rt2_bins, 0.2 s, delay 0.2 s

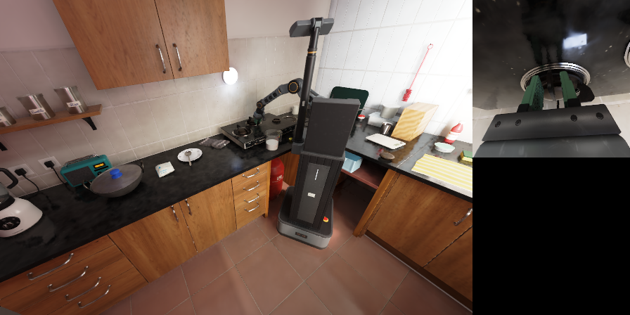R 229 588 967, 15 25 -96, -85 53 1, 32. Base. Camera -1222 59 1583, 73 40 -55, 44 -90 -7

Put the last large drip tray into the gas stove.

0 146 120 142 134 140 98 182 128 128 128
